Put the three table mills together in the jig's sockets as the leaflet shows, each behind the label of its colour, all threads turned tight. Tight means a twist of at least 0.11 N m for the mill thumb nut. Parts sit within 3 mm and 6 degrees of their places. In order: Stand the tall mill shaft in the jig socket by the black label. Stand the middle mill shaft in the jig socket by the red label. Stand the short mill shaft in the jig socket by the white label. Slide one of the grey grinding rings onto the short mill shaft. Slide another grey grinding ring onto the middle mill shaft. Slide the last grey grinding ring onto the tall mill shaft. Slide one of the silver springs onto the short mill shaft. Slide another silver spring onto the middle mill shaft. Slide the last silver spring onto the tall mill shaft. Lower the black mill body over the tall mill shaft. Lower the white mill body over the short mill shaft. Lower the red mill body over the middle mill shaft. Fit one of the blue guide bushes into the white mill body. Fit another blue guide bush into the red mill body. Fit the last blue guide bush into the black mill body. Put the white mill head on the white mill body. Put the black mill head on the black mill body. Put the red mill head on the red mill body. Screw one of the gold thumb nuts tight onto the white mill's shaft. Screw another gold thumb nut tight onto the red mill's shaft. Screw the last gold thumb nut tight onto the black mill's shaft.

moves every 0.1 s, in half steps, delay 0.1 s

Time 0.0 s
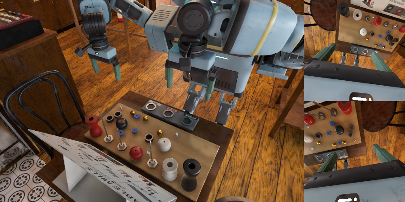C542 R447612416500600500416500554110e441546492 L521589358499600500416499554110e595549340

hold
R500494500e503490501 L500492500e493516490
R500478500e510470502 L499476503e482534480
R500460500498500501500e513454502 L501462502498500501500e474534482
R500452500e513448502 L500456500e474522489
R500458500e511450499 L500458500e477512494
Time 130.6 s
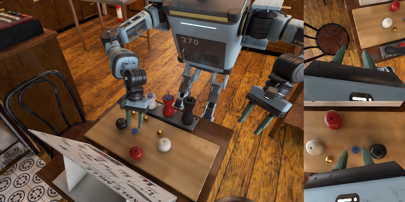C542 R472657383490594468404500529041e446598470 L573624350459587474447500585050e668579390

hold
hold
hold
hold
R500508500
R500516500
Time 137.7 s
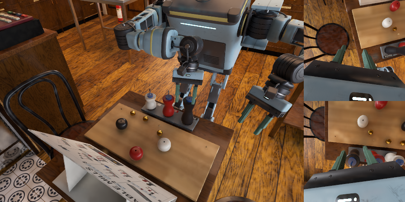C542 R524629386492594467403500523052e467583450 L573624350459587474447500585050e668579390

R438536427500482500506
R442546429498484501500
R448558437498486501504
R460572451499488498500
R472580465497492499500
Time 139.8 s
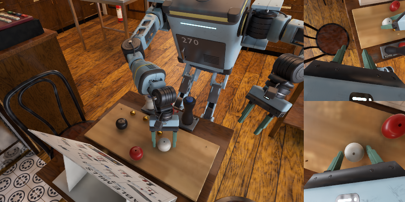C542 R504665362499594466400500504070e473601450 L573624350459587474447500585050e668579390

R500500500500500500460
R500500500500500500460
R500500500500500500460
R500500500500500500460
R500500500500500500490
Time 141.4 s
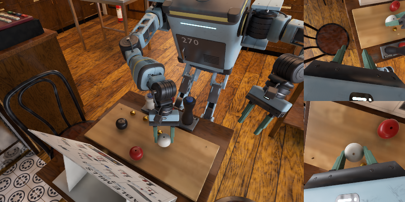C542 R504656363499594466400500504052e471598450 L573624350459587474447500585050e668579390

R489414540502506499500
R486424558502506499500
R483434570500508500500
R481452583502512499500
R477464589502512499500
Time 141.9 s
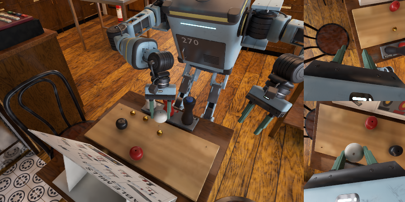C542 R500635378496594466401500511052e458587457 L573624350459587474447500585050e668579390

R476478595503512501500e442486554
R475488597503512501500e446488556
R476496599502512499500e450496559
R478504598502512499500
R479508595502512499500
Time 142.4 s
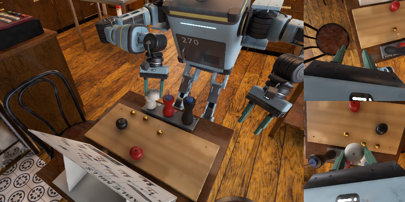C542 R494630404493594467402500522052e442584472 L573624350459587474447500585050e668579390

R479510588500512500500
R484510568501510502500
R490510541
R495506521502502499500
hold
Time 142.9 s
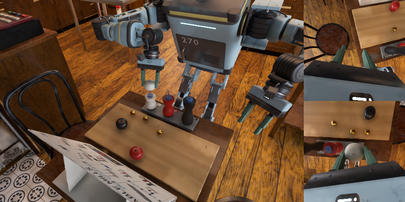C542 R490632422490594468404499529052e434586485 L573624350459587474447500585050e668579390

hold
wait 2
R500510500
R500518500502500499500
R498524501
R498530501
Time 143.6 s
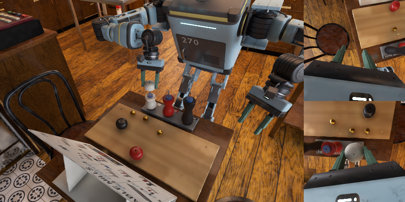C542 R490634422490594468404500530052e434587486 L573624350459587474447500585050e668579390

R500538500e498516505
R500544500e500516504
R500538500
R500526500
R500512500
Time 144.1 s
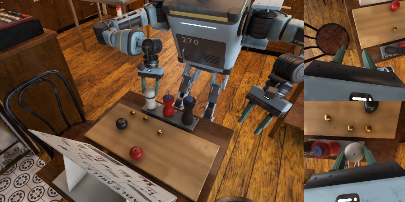C542 R490644422490594469404500530052e434592487 L573624350459587474447500585050e668579390

hold
hold
R500502500500500500513
hold
hold
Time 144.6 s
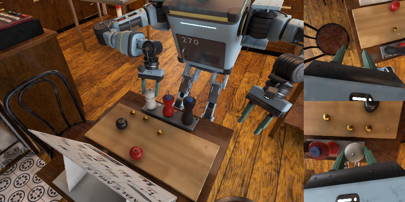C542 R490646422490594468405500530065e434593487 L573624350459587474447500585050e668579390

hold
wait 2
R500486500
R500468500
R500446500
R496436497
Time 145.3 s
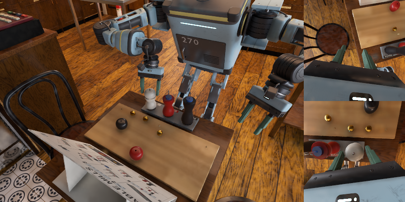C542 R490642422490594468404500530065e434591487 L573624350459587474447500585050e668579390

R484448486
R469472471500500500503
R451504456e495494507
R439526444
R435542442
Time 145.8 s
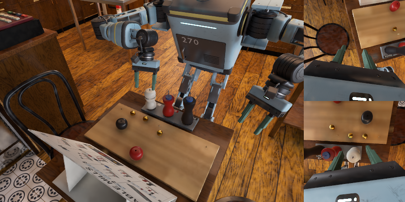C542 R482634415490594468404500530068e433586487 L573625350459587474447500585050e668579390

R436550444
R437554445
R439554444e507518492
R442554447
R447552451
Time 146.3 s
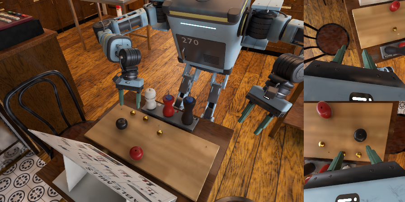C542 R466646401490594469404500530068e434591486 L573624350459587474447500585050e668579390

R461542464
R476526477
R490512490
hold
hold
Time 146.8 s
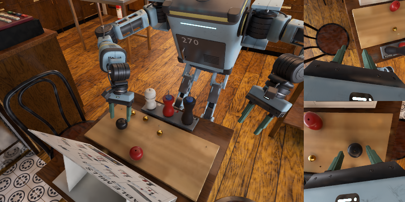C542 R456655393490594468404500529068e437595483 L573624350459587474447500585050e668579390

R500500500
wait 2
R499510498
R499522498
R502534499
R502538499497500499500
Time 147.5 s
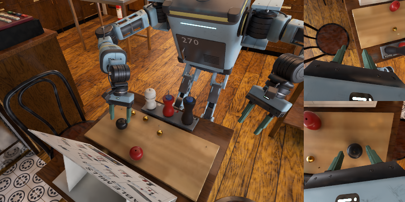C542 R456657393490594468404500530068e437597483 L573624350459587474447500585050e668579390

R500536500
R500526500
R501514502
R500504500
hold
